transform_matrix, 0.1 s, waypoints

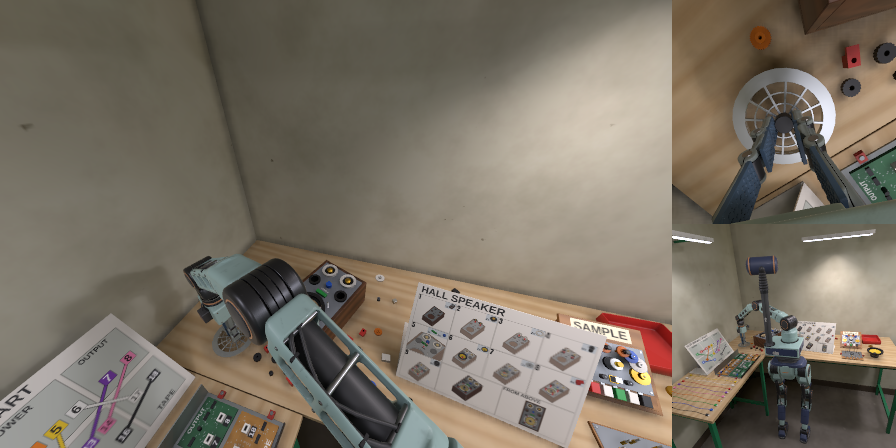R 295 603 863, 0 0 -100, -37 -93 0, 22. Base. Head 17 35. Camera 4 160 1574, 79 23 -57, 29 -96 0
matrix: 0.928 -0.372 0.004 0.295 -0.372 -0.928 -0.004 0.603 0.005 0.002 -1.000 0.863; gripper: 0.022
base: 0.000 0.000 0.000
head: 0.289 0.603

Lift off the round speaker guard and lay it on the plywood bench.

matrix: 0.926 -0.379 0.001 0.296 -0.379 -0.926 0.007 0.602 -0.002 -0.006 -1.000 0.834; gripper: 0.013
base: 0.000 0.001 0.000
